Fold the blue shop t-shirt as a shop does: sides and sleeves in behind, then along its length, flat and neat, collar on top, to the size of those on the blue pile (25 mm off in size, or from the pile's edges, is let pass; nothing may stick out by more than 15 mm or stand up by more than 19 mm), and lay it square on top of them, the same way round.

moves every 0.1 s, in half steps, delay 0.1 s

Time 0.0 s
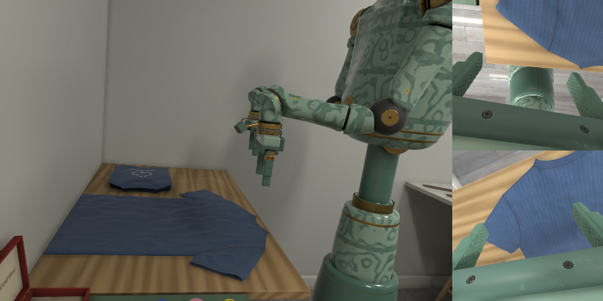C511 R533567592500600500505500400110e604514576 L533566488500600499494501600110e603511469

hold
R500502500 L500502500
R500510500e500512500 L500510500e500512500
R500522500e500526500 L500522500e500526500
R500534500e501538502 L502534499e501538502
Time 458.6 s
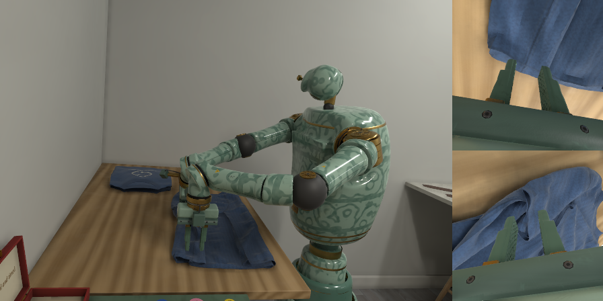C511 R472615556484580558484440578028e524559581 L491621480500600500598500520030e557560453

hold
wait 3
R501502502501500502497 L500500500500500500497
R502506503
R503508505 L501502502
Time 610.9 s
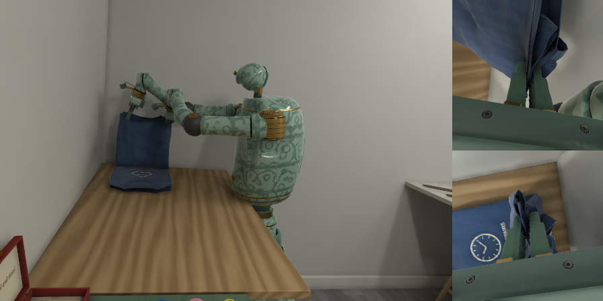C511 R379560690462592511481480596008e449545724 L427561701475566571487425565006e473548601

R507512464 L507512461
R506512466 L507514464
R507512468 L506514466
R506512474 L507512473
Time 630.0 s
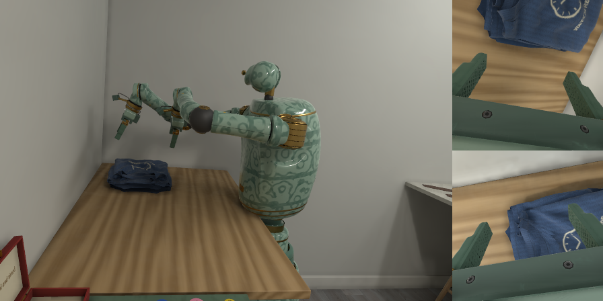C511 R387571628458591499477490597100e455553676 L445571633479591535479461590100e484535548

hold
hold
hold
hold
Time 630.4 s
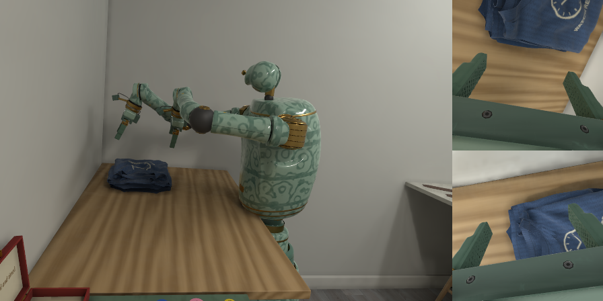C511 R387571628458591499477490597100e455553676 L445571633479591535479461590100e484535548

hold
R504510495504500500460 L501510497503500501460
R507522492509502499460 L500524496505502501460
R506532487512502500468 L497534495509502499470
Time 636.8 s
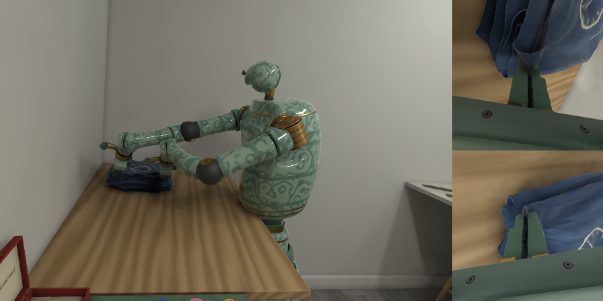C511 R388614619462580546484445582004e463560641 L440614629481573566485431571003e495577537

R502498499
hold
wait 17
R502498496498500501500 L502500496
R502498492 L504500491
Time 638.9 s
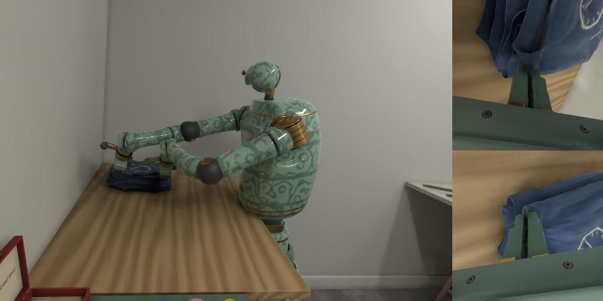C511 R388614619462580546484445582004e463560641 L440614629481573566485432571003e495577537

R504500486497498502500 L504500486
R504500484495498503500 L504500484
R504502484494498501500 L505500485
R504502484494498501500 L505502485
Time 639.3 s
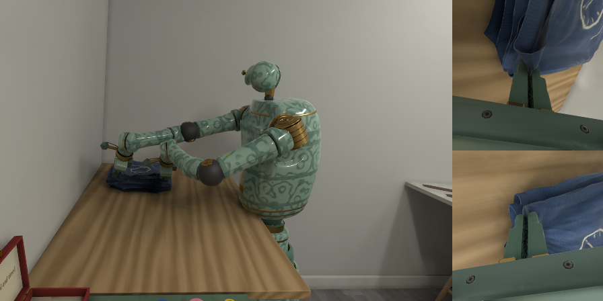C511 R389614616461581543484448584004e463561641 L440614626480573566485431571003e496577534

R504502484495498503500 L504504484
R503504485493498504500 L504504484
R503504485493498504500 L504504486
R504506486494498501500 L504506486
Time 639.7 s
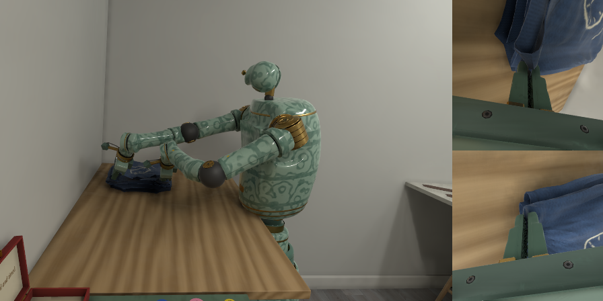C511 R390615613459582539483451585004e463562642 L441615623481573566485431571003e498578531

R504506486496498500500 L502506487
R503504489497498502500 L501504490
hold
R502500499 L502500499
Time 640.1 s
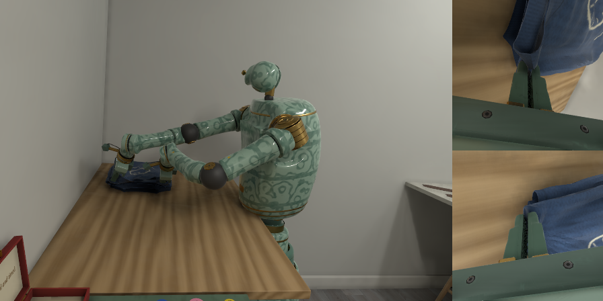C511 R390616610457583536483453587004e463563642 L441616620481573566485432571003e499578530

hold
hold
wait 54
R500500500498500501510 L503498501497502499510
R500500500498500501512 L502498499497502499513
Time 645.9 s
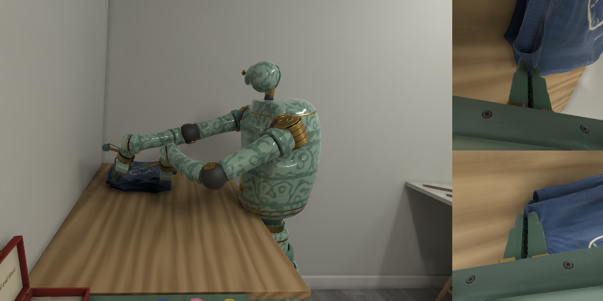C511 R390616610457583536482453587004e463563643 L441616620481573566485432572003e499579529

R501498497 L502498496
R503496494 L502500492
R505494485 L504498486
R507492480 L504496479
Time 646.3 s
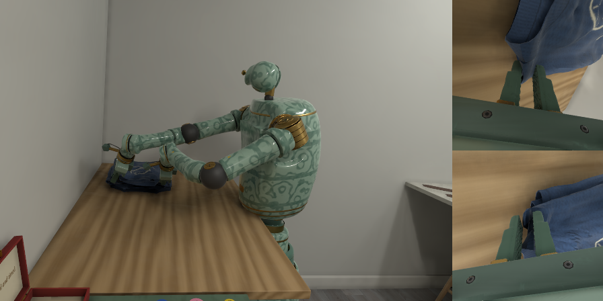C511 R390616609457583535483454587016e464563642 L442616619481574565486432572016e499578529

R509486476495500499500 L506494474
R511480475488500500504 L508492470500500500504
R510472478487500501500 L508484470
R512466484485498502515 L506474471498500501515
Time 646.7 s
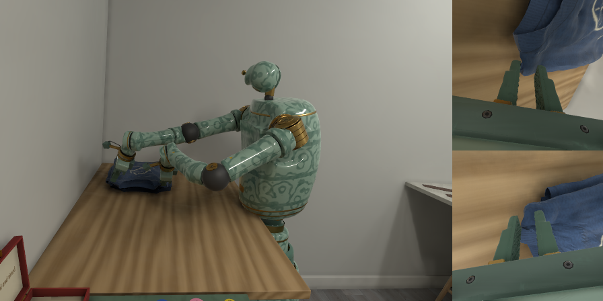C511 R392613603457585531482459589020e464562641 L443615613481574565486432572020e501578524

R510452494485498502500e481496546 L509456479493500500500
R507442505484498500525 L513440490487498498525
R503436521486498499500 L511428507483498498500
R501438534488500500525 L509426520481498499525
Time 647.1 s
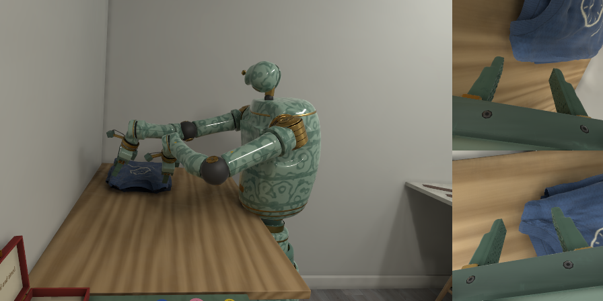C511 R394602603456587520481469593060e460562650 L445604610481578560485437576060e500571519

R495442547491500501500 L507430535481498499500
R490446554493500500515 L504438546481498499514
R489452560 L499448554488500500500
R490462554 L496460553
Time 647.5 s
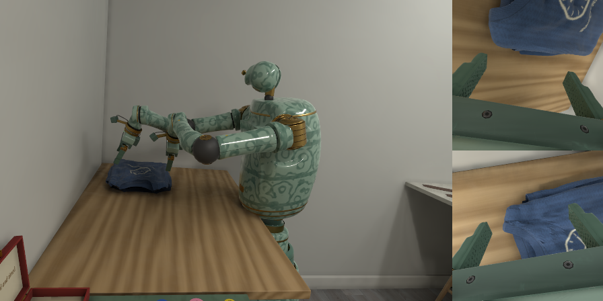C511 R393590613456588514481475595100e457560662 L446590618480585549483448584100e491556526

R496480533500500500500 L499478533
R499492510 L500492512
hold
hold
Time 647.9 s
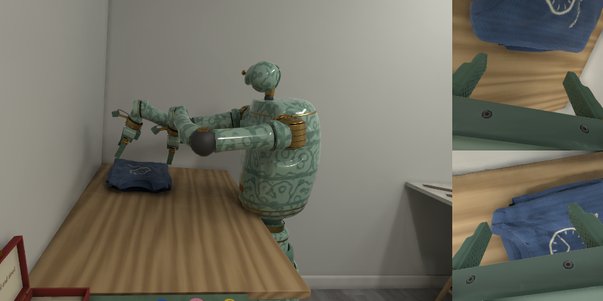C511 R391586619456589514481476595100e456559668 L445586624480585549483448584100e487552533

R501500518496500498464
R500500539495500496500
R499502554493500492500
R500500560491500492500
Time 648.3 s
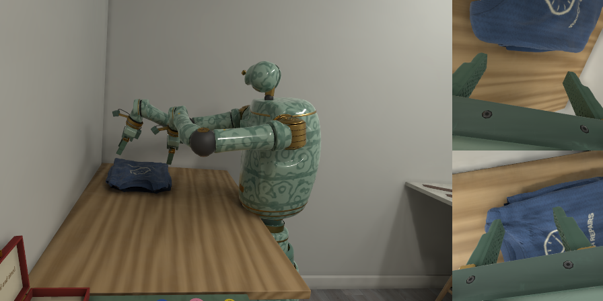C511 R391587624458590512480478596064e456559672 L445586624480585549484448584100e487552533

R501500566489500493500
R502502571489502493500
R503502577490500490500
R504502583488500488500
